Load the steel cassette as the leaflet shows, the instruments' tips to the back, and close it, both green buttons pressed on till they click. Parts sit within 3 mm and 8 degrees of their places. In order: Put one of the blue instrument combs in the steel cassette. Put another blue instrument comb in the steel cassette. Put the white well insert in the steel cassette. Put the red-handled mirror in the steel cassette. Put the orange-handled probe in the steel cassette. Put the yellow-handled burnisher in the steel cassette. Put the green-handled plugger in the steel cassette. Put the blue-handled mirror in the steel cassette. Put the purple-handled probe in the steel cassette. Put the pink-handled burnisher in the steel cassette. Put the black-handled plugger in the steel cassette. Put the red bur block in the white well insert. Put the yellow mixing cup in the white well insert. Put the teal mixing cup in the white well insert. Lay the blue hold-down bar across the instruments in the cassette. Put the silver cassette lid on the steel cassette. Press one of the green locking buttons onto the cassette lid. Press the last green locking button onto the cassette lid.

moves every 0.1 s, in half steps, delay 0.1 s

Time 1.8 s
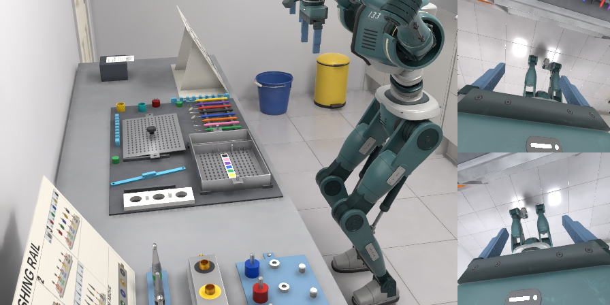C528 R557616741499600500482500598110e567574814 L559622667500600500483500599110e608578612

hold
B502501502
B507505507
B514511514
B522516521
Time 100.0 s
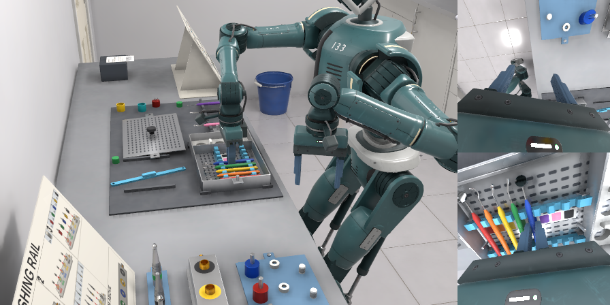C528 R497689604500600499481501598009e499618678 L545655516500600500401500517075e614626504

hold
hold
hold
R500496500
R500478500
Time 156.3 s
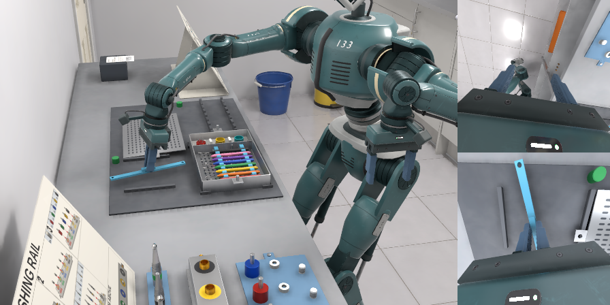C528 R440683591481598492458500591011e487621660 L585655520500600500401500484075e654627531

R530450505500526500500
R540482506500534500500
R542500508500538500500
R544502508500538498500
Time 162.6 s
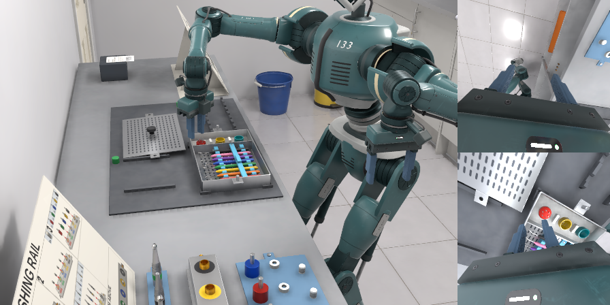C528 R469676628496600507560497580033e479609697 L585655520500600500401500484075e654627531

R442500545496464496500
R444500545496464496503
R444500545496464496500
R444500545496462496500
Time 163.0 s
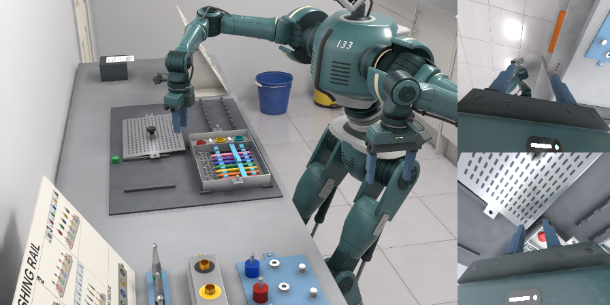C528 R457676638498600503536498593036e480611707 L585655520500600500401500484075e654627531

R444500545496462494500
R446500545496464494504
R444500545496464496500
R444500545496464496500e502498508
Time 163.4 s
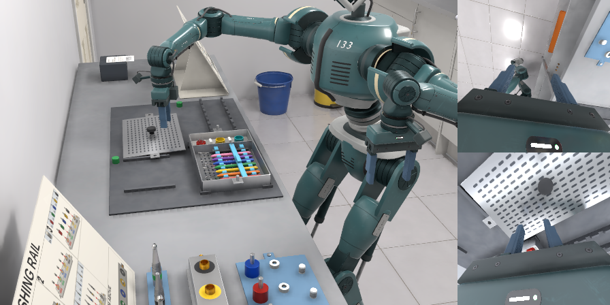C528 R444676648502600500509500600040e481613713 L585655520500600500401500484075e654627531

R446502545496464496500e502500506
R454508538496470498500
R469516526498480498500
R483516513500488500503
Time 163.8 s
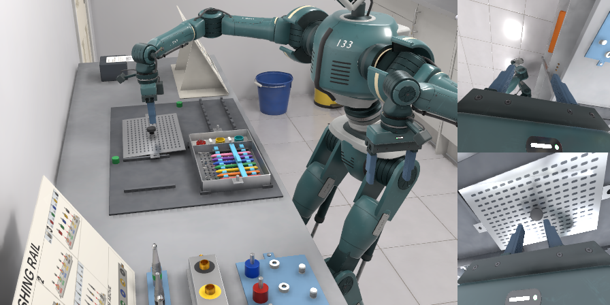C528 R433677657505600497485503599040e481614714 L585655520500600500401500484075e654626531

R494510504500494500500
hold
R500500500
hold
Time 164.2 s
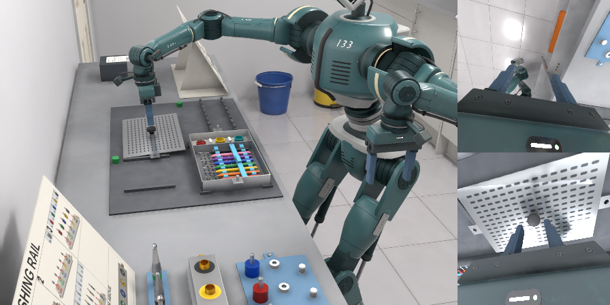C528 R432679658505600498481503598043e481615714 L585655520500600500401500484075e654626531

hold
hold
R500512500
R500526500
R502536500
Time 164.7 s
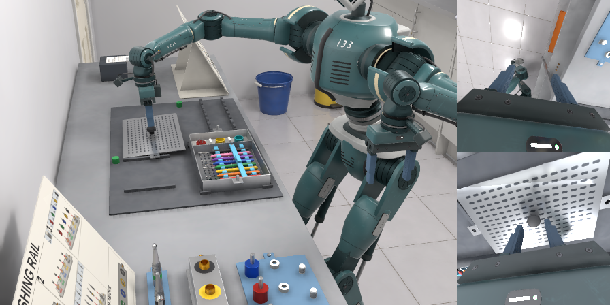C528 R432680658505600498481503598043e481616714 L585655520500600500401500484075e654626531

R502538500
R500530500
R500518500
R500508500
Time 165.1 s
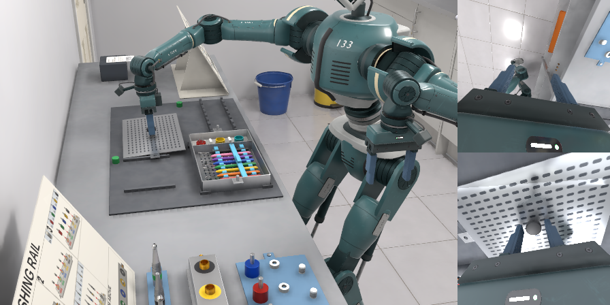C528 R432687658505600498481503598043e480619713 L585655520500600500401500484075e654626531

hold
hold
R500500500502500500478
hold
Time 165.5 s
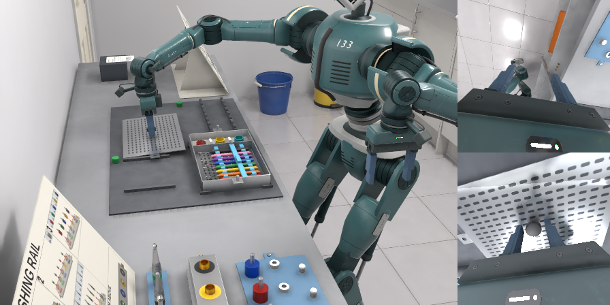C528 R432688658505600498481503598043e480619713 L585655520500600500401500484075e654626531

R500500500500500500500
hold
R500496500
R500478500
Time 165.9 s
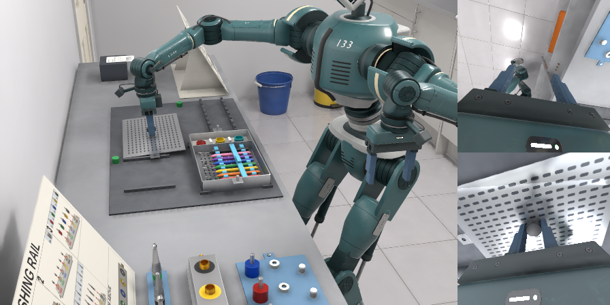C528 R432688658505600499481502598029e480619713 L585655520500600500401500484075e654626531

R502452498
R513424489
R525412477
R550434458500500502500
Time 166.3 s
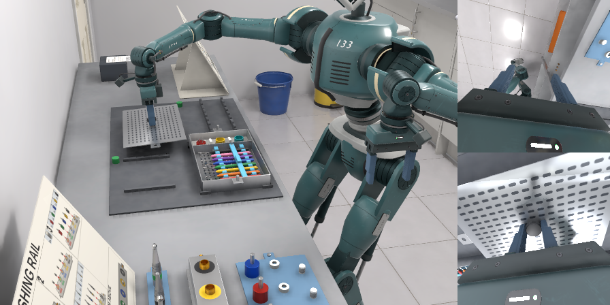C528 R434677657505600498481503598029e481616714 L585655520500600500401500484075e654626531

R575464442
R585486432e499484488
R586494430500500502500e497484480
R587500432e495488472
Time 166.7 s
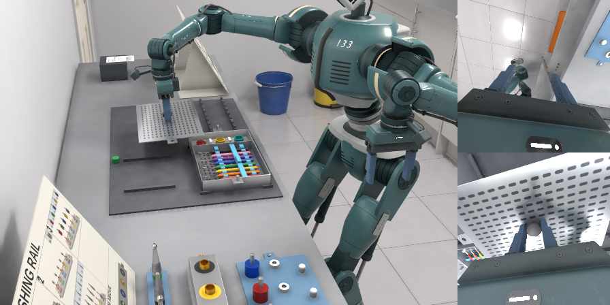C528 R450670644504600499482502598029e481611713 L585655520500600500401500484075e654626531

R587502432
R585502432500498502500
R586500430
R587500432500500502500
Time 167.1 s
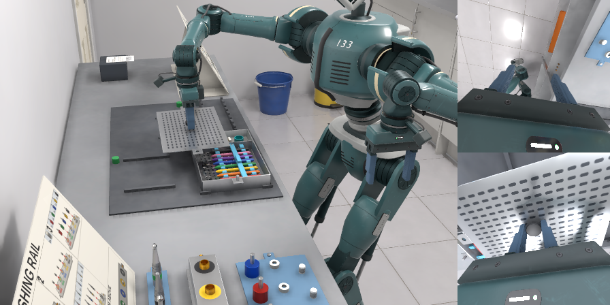C528 R469670629502600499481501598029e480609705 L585655520500600500401500484075e654626531

R587500432
R583502434
R577506438500500502500e505490430
R558512455
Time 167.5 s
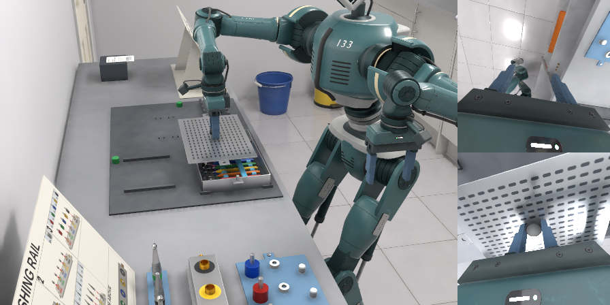C528 R488671615501600499482501598029e479608692 L585655520500600500401500484075e654626531

R535516472
R515512489
R502504498
hold
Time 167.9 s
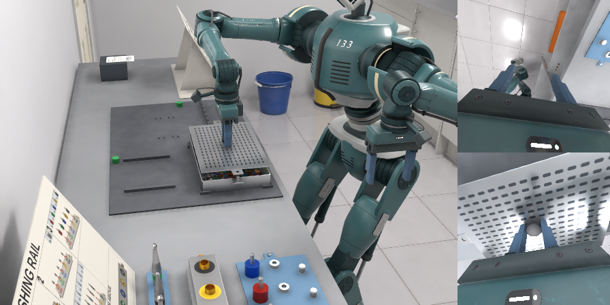C528 R495674609500600499482501598029e480608683 L585655520500600500401500484075e654626531

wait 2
R498500500500498500500
R498504500
R500508500
R500510500
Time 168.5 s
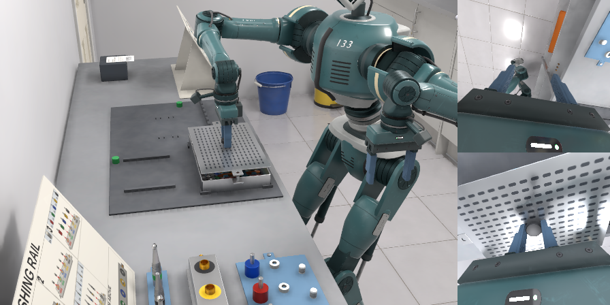C528 R494675609500600499481501598029e480609683 L585655520500600500401500484075e654626531

R500510500
R500510500
R500512500
R500510500
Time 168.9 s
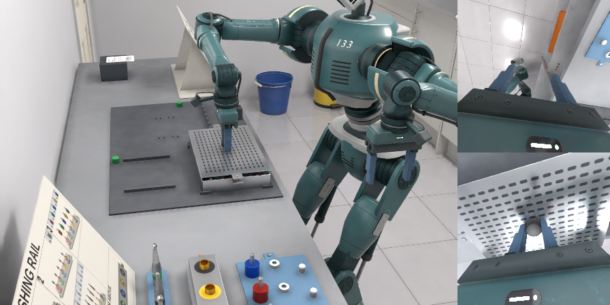C528 R494678609500600499481501598029e480610683 L585655520500600500401500484075e654626531

R500508500
R500506500
hold
R500500500
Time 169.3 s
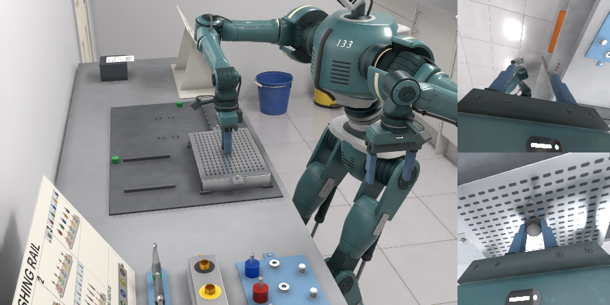C528 R494680609500600499481501598029e480611683 L585655520500600500401500484075e654626531

hold
hold
R500500500500500500515
hold
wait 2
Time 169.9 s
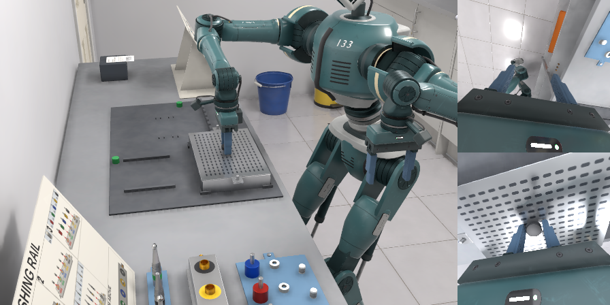C528 R494680609500600499481501598039e480612682 L585655520500600500401500484075e654626531

R500492500
R500472500
R484460501500498502500
R444464503498494508500
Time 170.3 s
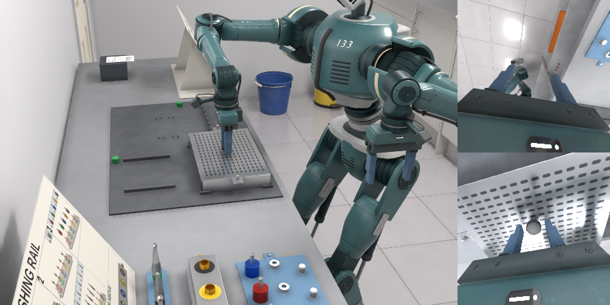C528 R494677609500600499481501598044e480610683 L585655520500600500401500484075e654626531

R408478505495492514497
R390490506495492516500
R388498504495490518500
R388500504495490518500
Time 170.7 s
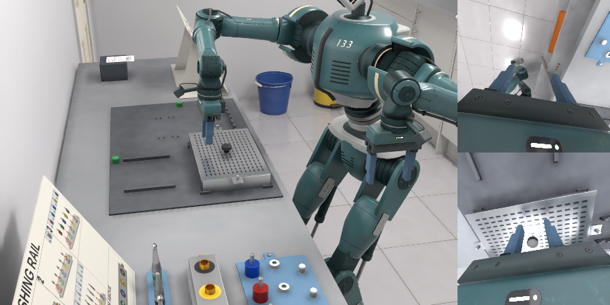C528 R477672610492600496476502597041e479608687 L585655520500600500401500484075e654626531

R390498504493490518497
R388498506493490518500
R388500506493490518500
R388500504495492518500e500504494
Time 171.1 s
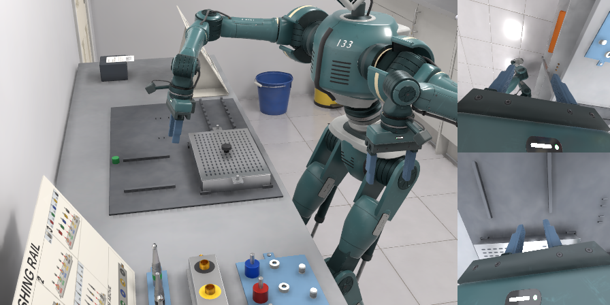C528 R453671611480598491468502595038e479610690 L585655520500600500401500484075e654626531

R390500502495492518500
R390502502493490518500
R394512503493490516497
R402526503495490516500
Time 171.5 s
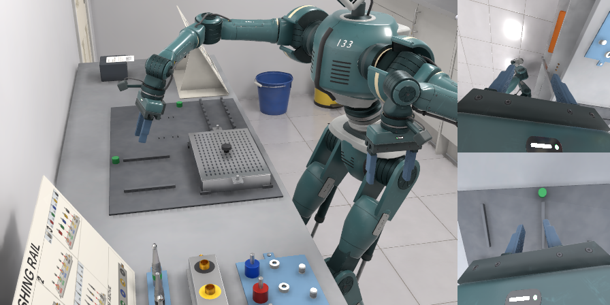C528 R428672612469594485462502592038e479612687 L585655520500600500401500484075e654626531

R420538502495492514500
R454542500
R484534497498500504500
R498518496
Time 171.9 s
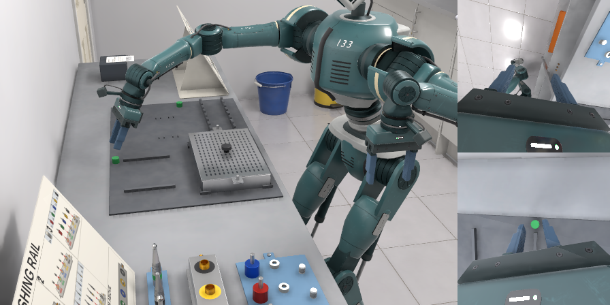C528 R411679613462590481457501590035e480619681 L585655520500600500401500484075e654626531

hold
hold
hold
R498522500
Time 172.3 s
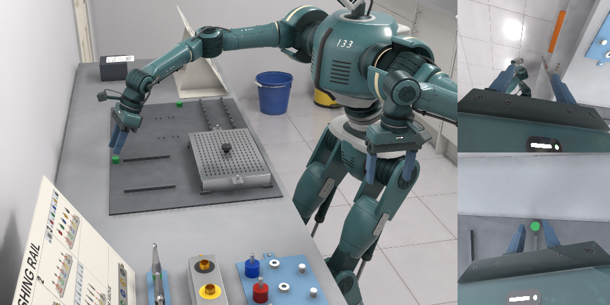C528 R411681613461590480457501590035e480621681 L585655520500600500401500484075e654626531

R498540500
R500544498500498500500
R500532498
R500518500
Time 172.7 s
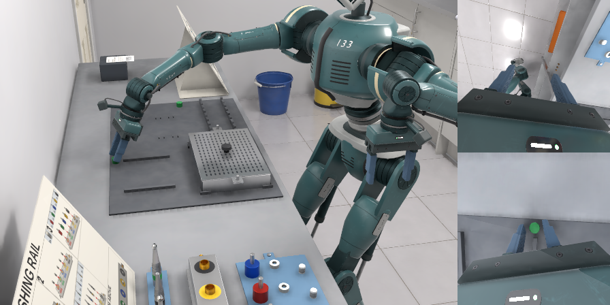C528 R410689612461590480456501590035e480624679 L585655520500600500401500484075e654626531

hold
hold
R500500500500500500478
hold
hold
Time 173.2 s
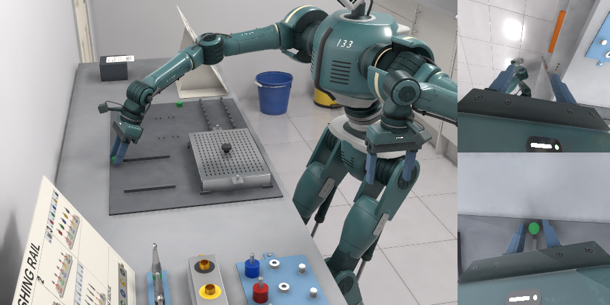C528 R410690613461590480456501590031e481626679 L585655520500600500401500484075e654626531

hold
hold
hold
R500496500
R500476500500500500490
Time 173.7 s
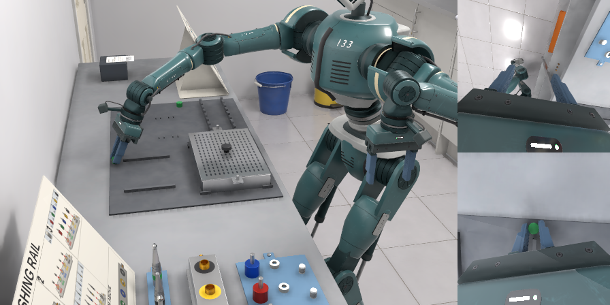C528 R410690612461590480456501590021e481626679 L585655520500600500401500484075e654626531

R502452500
R512426495
R527412487
R549414476
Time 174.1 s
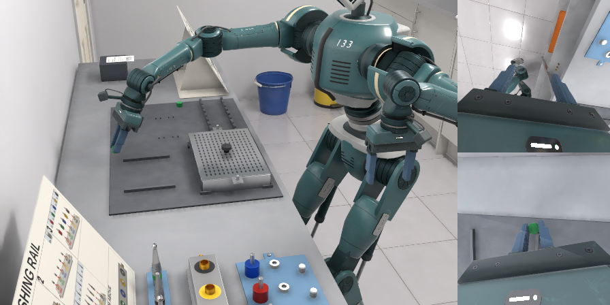C528 R412678612461590480456501590021e480620681 L585655520500600500401500484075e654626531

R572434466500498498500
R588458456
R594478455500496500500
R598492453
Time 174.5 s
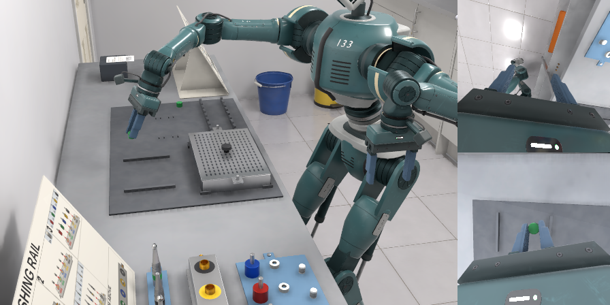C528 R429665604461590479455501589021e480611684 L585655520500600500401500484075e654626531

R598500453500498498500
R601502449500498498500e508484468
R601500451500496500500e510482464
R601500451500496500500e512486461
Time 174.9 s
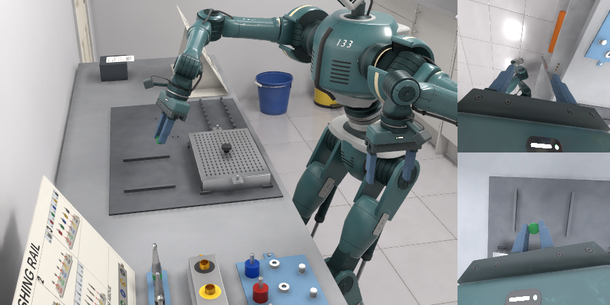C528 R450665593462590479453501588021e481607680 L585655520500600500401500484075e654626531

R599500451e514490455
R599500451500498498500
R601500451500496500500
R601500451500496500500
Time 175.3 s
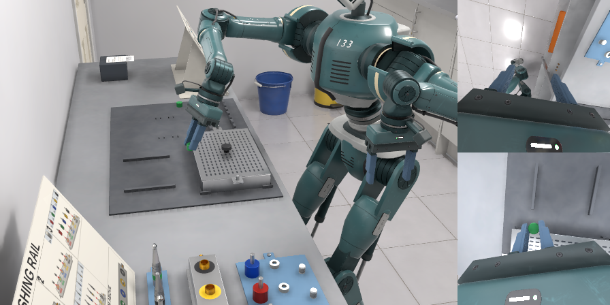C528 R472665583462590478451501587021e484604671 L585655520500600500401500484075e654626531

R598500453
R596502455500496498500
R588504456
R566512467500498500500
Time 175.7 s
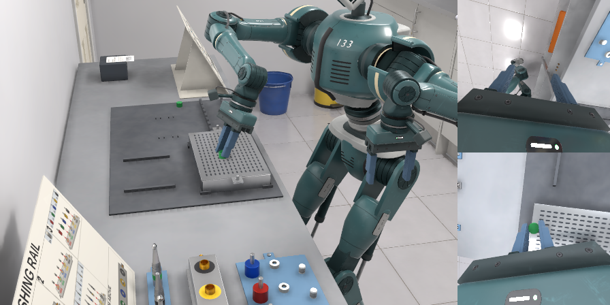C528 R494665573463590477449501586021e490604658 L585655520500600500401500484075e654626531

R541518480
R516514493
R504504498
hold
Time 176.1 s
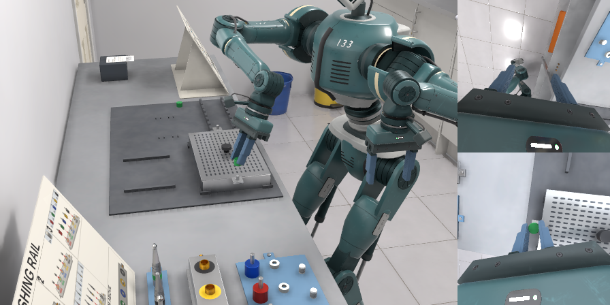C528 R502668569463590477449501586021e494605650 L585655520500600500401500484075e654626531

hold
R496510498
R496520498
R498526498
R500528498
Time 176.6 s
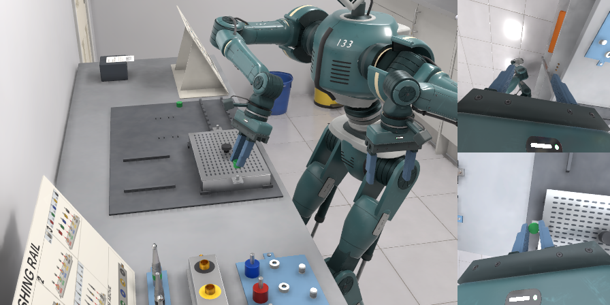C528 R501670569463590477449501586021e494606650 L585655520500600500401500484075e654626531

R500526500
R500518500
R500512500
R500512500
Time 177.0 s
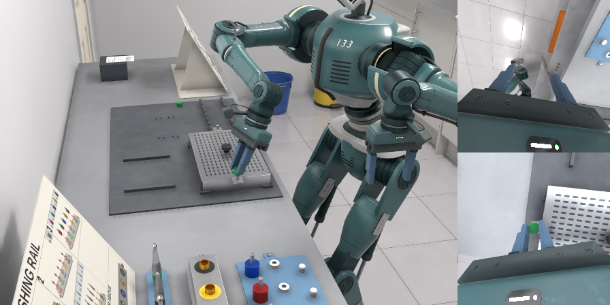C528 R501675569463590477449501586021e494609649 L585655520500600500401500484075e654626531

R500514500
R500516500
R500522500
R498516498
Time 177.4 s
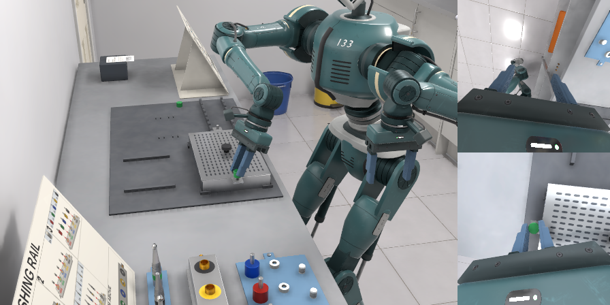C528 R501677569463590477449501586021e494610649 L586655520500600500401500484075e655626531

R498512500
R498518500
R498520500
R498522498
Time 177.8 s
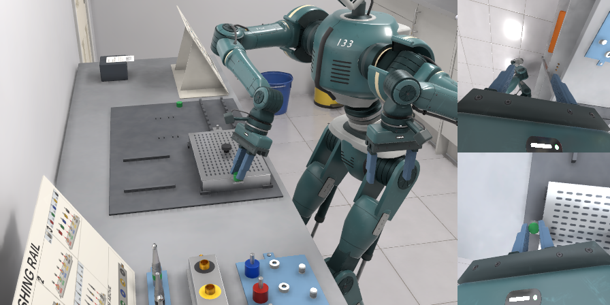C528 R501679569463590477449501586021e494611649 L586655520500600500401500484075e655626531

hold
hold
R498516500
R498510500
R498504500
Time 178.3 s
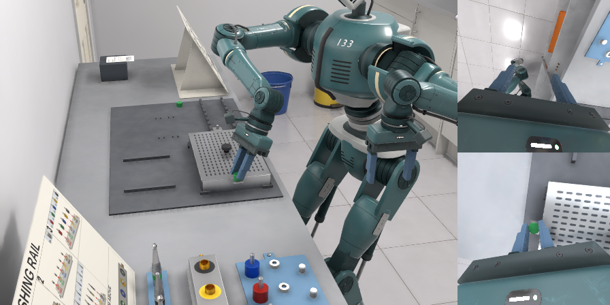C528 R501679569462590477449501586021e494611649 L586655520500600500401500484075e655626531

R498500498
R498496498
hold
R498494498
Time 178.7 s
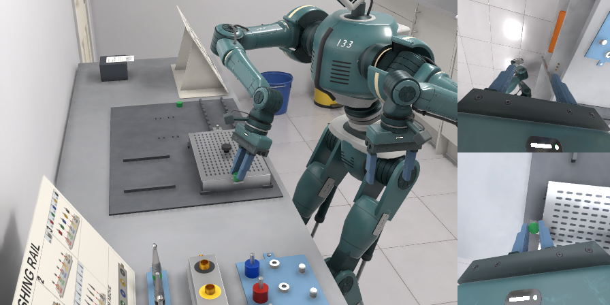C528 R501679569463590477449501586021e494611649 L585655520500600500401500484075e654626531

hold
hold
R500500500
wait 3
R500500500500500500511
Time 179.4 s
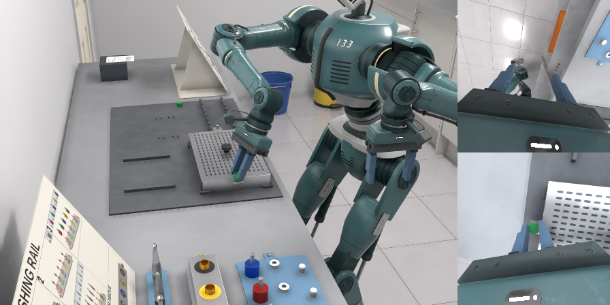C528 R501679569463590477449501586021e494611649 L585655520500600500401500484075e654626531

hold
hold
hold
R500492500
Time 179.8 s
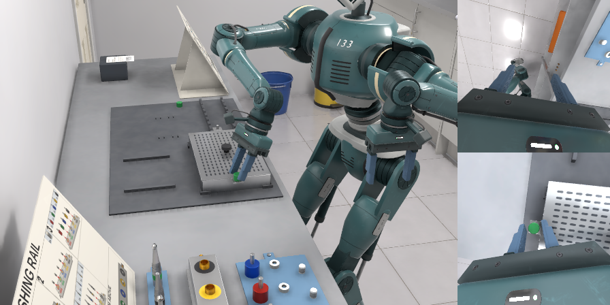C528 R501679569463590477449500586032e494611649 L585655520500600500401500484075e654626531

R498470502
R491458518500504498500
R481466553500510496500
R472482585500514496500
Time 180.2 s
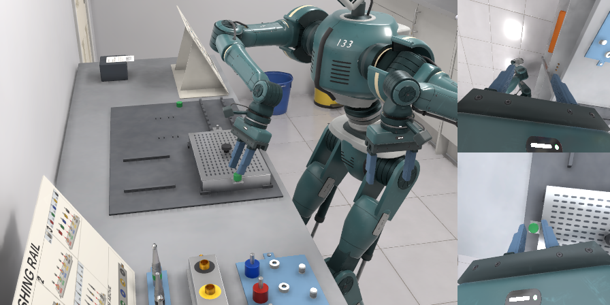C528 R501673570463590478450501586032e493608651 L585655520500600500401500484075e654626531

R467494598500516494500
R465500602500516494500
R465502602502516494500
R467502602502516494500
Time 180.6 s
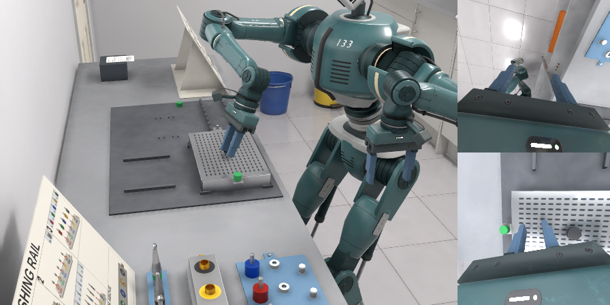C528 R494671590464591481459503591032e485604668 L585655520500600500401500484075e654626531

R467502602502518494500
R465502602500518494500
R465502600500516492500
R467502600502516492500
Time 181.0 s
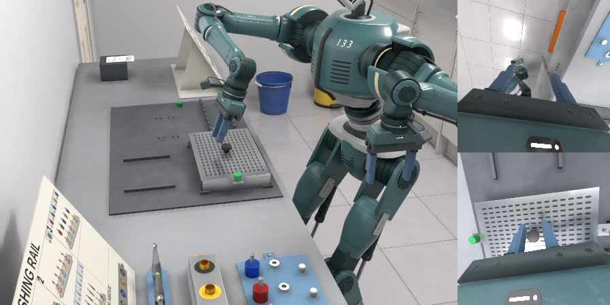C528 R486671612466593486472504596032e480604689 L585655520500600500401500484075e655626531

R467502602502516494500
R467502602502516494500
R465502600500518494500e523506601
R465500598500518494500e531504598
